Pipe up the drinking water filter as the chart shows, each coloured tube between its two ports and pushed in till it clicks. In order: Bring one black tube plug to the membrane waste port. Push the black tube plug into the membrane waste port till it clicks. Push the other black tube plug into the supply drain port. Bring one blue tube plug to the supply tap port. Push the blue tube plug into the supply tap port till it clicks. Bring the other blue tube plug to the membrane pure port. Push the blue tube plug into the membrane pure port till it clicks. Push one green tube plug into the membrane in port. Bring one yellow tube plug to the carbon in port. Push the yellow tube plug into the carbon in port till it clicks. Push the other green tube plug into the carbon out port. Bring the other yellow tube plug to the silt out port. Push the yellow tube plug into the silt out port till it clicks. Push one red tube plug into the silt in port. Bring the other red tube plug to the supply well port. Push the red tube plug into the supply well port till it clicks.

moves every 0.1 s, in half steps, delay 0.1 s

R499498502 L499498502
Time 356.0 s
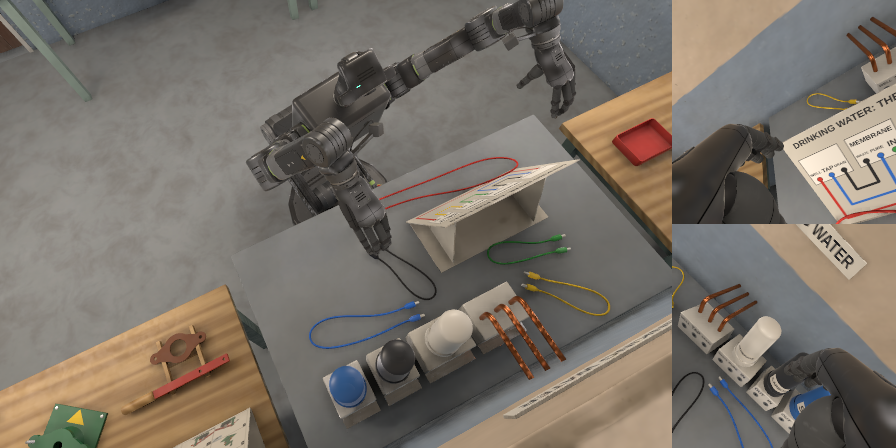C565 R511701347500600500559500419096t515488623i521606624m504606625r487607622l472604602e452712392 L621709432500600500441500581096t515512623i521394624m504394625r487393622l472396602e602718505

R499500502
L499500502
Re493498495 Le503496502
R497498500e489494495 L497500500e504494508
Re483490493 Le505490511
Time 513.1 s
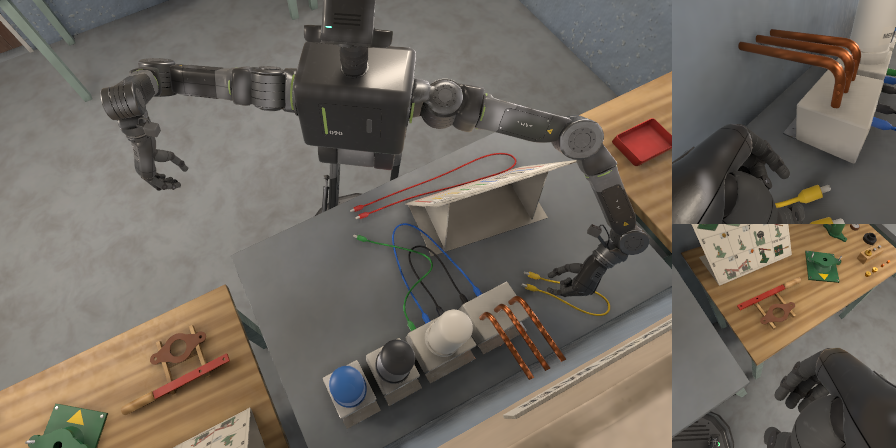C565 R393717392545588514447539424028t515525624i521569625m504568625r488569622l472571610e371709467 L640791335446583515528500596015t515475624i515431625m506457574r490460566l479461559e638711403

L461550499
L467546500500496500500
L478540500
L486532500
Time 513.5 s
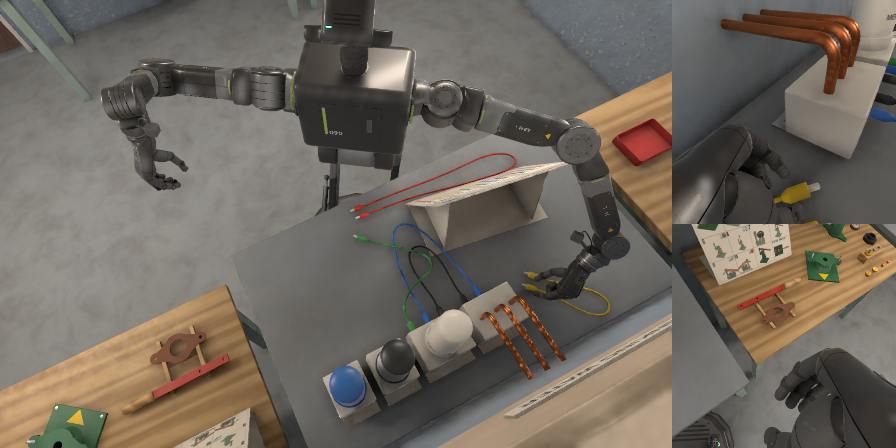C565 R393717391545588514447539424028t515525624i521569625m504568625r488569622l472571610e371709467 L634801336446583514525500597015t515475624i515431625m506457574r490460566l479461559e637713401

L494522499
L498512498
L498506498
L498506498
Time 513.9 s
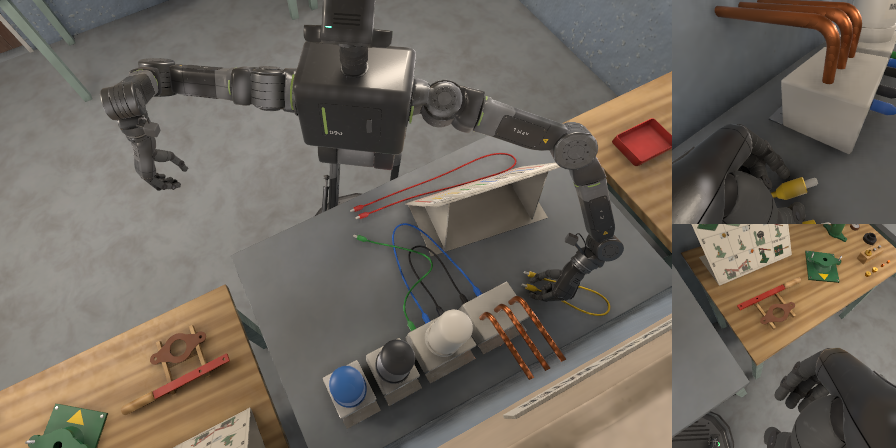C565 R393717392545588514447539424028t515525624i521569625m504568625r488569622l472571610e371709467 L633804336446583514525500597015t516475624i515431625m506457574r490460566l479461559e636715399

Lt499495500i500504500
hold
Li500505500
Lt499495500i500505500
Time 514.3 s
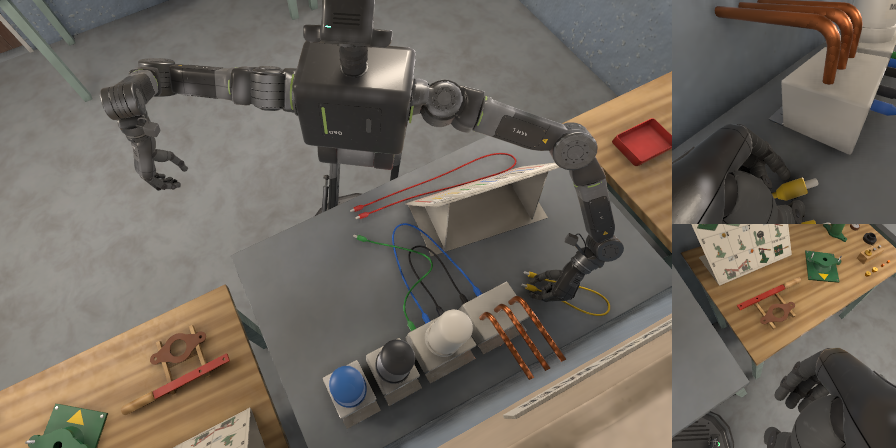C565 R393717392545588514447539424028t515525624i521569625m504568625r488569622l472571610e371709467 L633804335446583514525500597012t517472625i516433626m506457574r490460566l479461559e636715399

Lt498495500i500506500
Lt498495500i500506500
Lt498494499i500507499
Lt498494499i500508499
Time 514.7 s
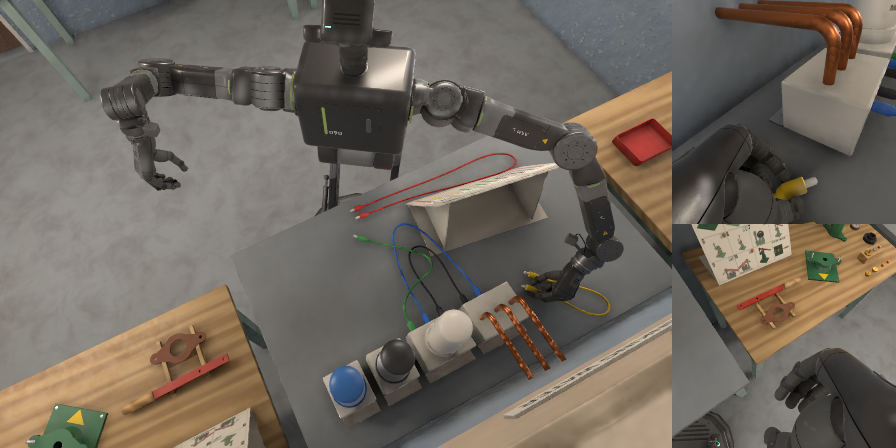C565 R393717392545588514447539424028t515525624i521569625m504568625r488569622l472571610e371709467 L633804335446583513525500597006t517468625i516437626m506457574r490460566l479461559e636715399

Lt498497499i500503499
Lt500483494i503518493m500500499r500500499l500500499
Lt503467485i506532484m500500497r500500497l500500497
Lt505457476i509541475
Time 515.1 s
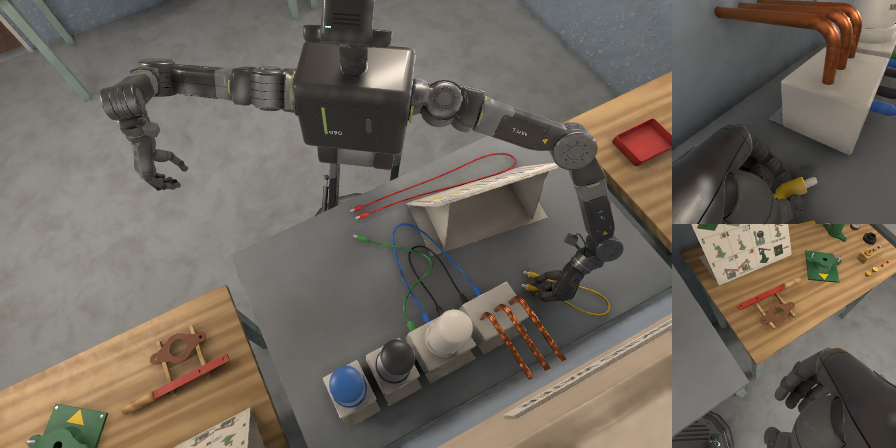C565 R393717392545588514447539424028t515525624i521569625m504568625r488569622l472571610e371709467 L633804335446583514525500597003t517466625i516440625m506457574r490460565l479460559e636715399

Lt504458476m500500497r500500497l501499497
Lm500500497r500500497l501499498
Lm500500497l501499498
Lt504460477m500500497r500500497l500500498
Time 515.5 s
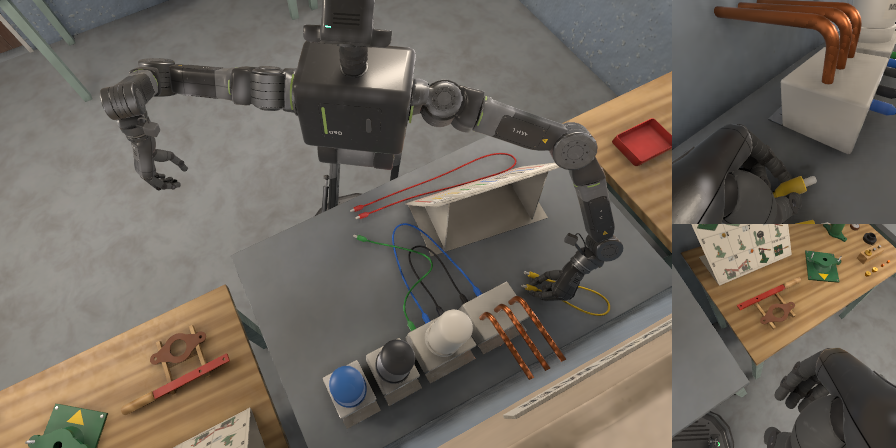C565 R393717392545588514447539424028t515525624i521569625m504568625r488569622l472571610e371709467 L633804335446583514525500597001t517465624i516440625m507456569r490460561l479459555e636715399

hold
L500502500m500500497r500499497l500500498
L500486500
L500464500500502500500m500500497r500499498l500499498
L502432502502506500500t504463480i509539477m500500497r500499498
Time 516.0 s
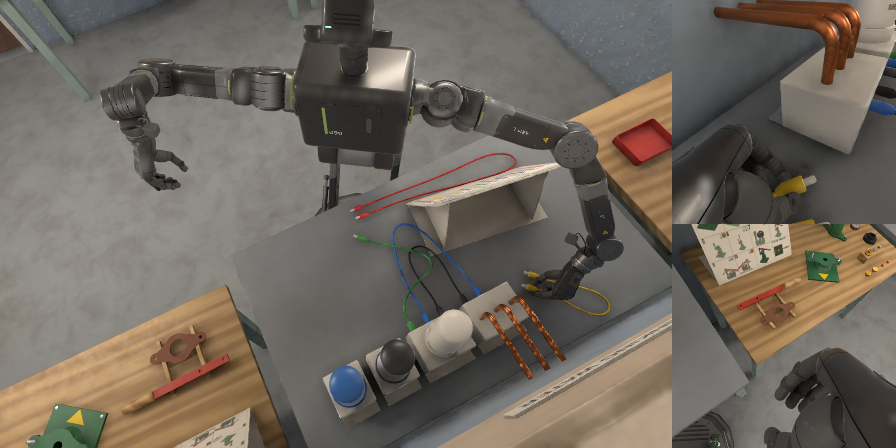C565 R393717391545588514447539424028t515525624i521569625m504568625r488569622l472571610e371709467 L633803336446583514525500597001t517464624i515440625m507456566r490459558l478459552e637715399

L505410507504512499500t502470486i506533484l500499498
L507400515506522499500t501478491i505526489m500499498r500499498
L510400523508528499500t501475490i505528488r500499499
L505402530508532499500t502471487i506532485m500499499r500498499
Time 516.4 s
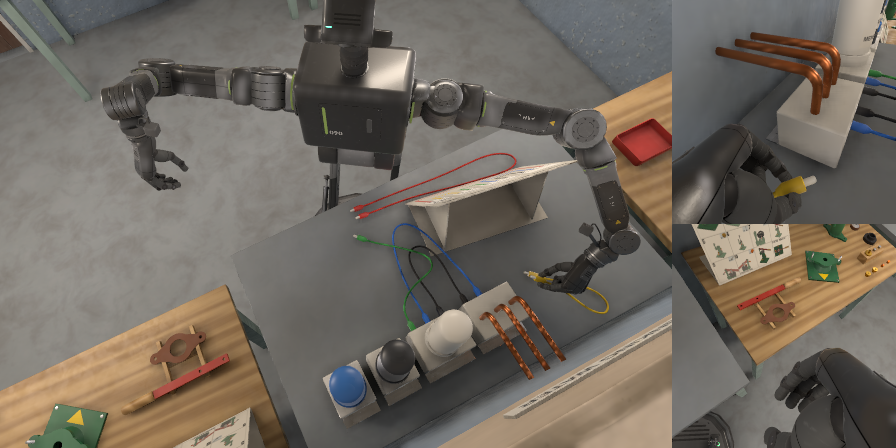C565 R393717392545588514447539424028t515525624i521569625m504568625r488569622l472571610e371709467 L634787338448583521535498594002t516465624i515440626m507456563r490458556l478458550e639709407

L500406535506532499500t503466483i507535481
L493406538502532502500t504462480i508538478
L489406539500530502500t505459477i509541475
Re502500500 L481406540496528503500e505502540
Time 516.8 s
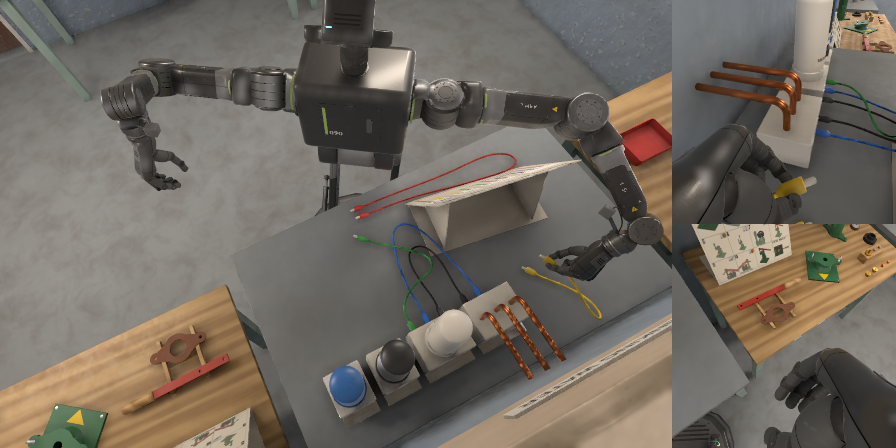C565 R393717391545588514447539424028t515525624i521569625m504568625r488569622l472571610e371709467 L635768345455583533553495584002t516465624i516440626m507455562r490457555l478458550e641707413

L473408541494528503500r499500501
L467412540494526503500i509541474m500500501
L462412539494526503500
L458414538494526503500
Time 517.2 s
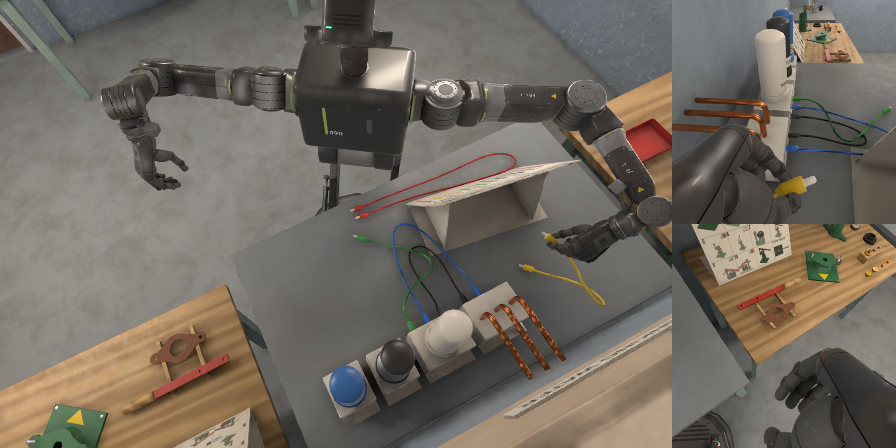C565 R393717392545588514447539424028t515525624i521569625m504568625r488569622l472571610e371709467 L630751354460583538568499574002t516464624i516440626m507455562r490457556l478458550e642707422

Re502500500 L453416535492526503500e500506524
L447418532492526503500e499508518
L440418529492526501500e500506512
L436422526494524499500e501502504
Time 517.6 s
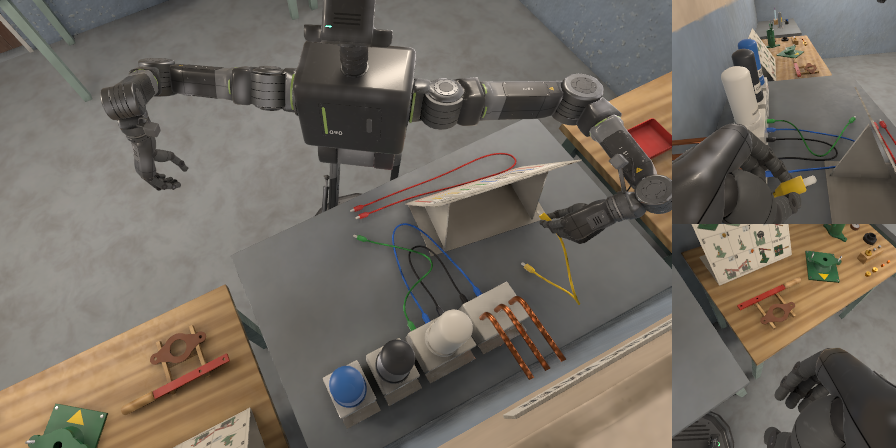C565 R393717392545588514447539424028t515525624i521569625m504568625r488569622l472571610e371709467 L621735361466585540579504561002t516464624i516440625m507455563r489457556l478458550e642707427

L431424522494524499500
L426426517493524497500
L421430514493524495500
L416436507493526493500t504464481i508538478
